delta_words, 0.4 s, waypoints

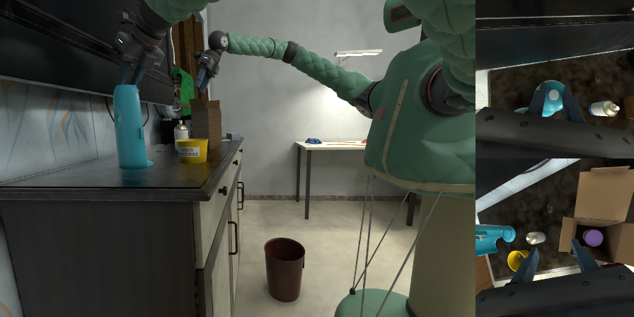R -159 -147 958, -39 91 -14, 14 20 97, 60. L -309 -114 627, -60 72 34, 49 0 87, 28. Base. Camera 1077, 0 17 98, 100 2 0

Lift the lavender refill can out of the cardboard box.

R right 8 down 13 away 60 tipaway 3 cw 15 tipright 21 L left 3 down 17 away 1 tipnear 1 tipright 1 open 1 B500500500
